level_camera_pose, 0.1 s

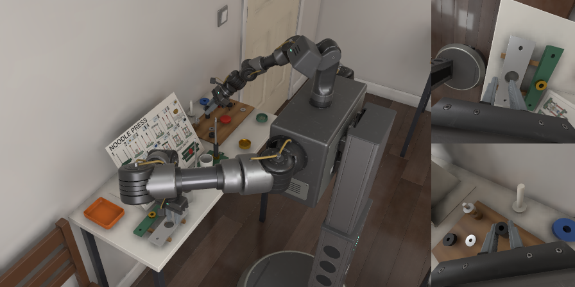R -49 1267 1696, -68 71 -17, -24 0 97, 21. L -160 1251 1021, 0 100 0, -87 0 50, 24. Base. Camera 1322, 0 66 75, 100 1 0
R488817674432571483476500597021 L460813505500600500413500550024 B500500500

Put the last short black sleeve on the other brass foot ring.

R488810674432571483476500597009
